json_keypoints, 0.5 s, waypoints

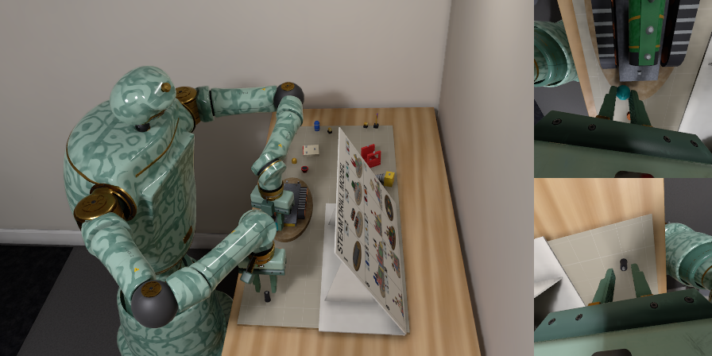R 467 -180 65, 0 -1 -100, -98 -18 0, 29. L 420 52 48, -1 0 -100, 100 -8 0, 23. Base. Camera 835 -980 1152, -29 71 -64, 95 30 -10
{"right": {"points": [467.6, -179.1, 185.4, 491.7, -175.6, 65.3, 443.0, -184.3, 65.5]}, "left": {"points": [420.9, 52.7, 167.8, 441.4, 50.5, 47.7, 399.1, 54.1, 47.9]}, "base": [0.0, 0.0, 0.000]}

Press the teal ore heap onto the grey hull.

{"right": {"points": [467.7, -179.1, 185.3, 492.0, -175.5, 65.2, 442.8, -184.3, 65.4]}, "left": {"points": [422.4, 51.8, 160.9, 431.3, 51.8, 40.8, 411.1, 53.5, 41.0]}, "base": [-0.1, 0.0, 0.000]}
